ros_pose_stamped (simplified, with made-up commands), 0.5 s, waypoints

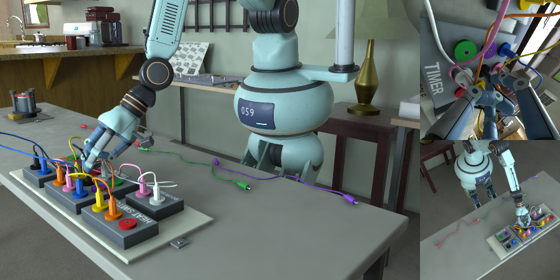R 624 -3 781, 63 -17 -76, 72 -24 65, 16, tips 0 29 102, 9 5 144, -8 5 145. Base. Camera 977 730 1068, -67 -68 -28, -71 70 -1
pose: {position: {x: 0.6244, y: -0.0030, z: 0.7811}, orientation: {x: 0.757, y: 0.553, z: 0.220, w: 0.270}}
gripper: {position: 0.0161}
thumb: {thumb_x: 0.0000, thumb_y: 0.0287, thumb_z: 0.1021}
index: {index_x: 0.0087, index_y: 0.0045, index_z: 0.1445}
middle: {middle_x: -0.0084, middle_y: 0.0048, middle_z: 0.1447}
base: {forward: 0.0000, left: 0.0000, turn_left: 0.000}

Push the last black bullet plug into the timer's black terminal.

pose: {position: {x: 0.6224, y: -0.0030, z: 0.7722}, orientation: {x: 0.757, y: 0.554, z: 0.219, w: 0.268}}
gripper: {position: 0.0028}
thumb: {thumb_x: 0.0000, thumb_y: 0.0281, thumb_z: 0.1019}
index: {index_x: -0.0060, index_y: 0.0016, index_z: 0.1363}
middle: {middle_x: 0.0059, middle_y: 0.0013, middle_z: 0.1366}
base: {forward: -0.0002, left: -0.0001, turn_left: 0.000}
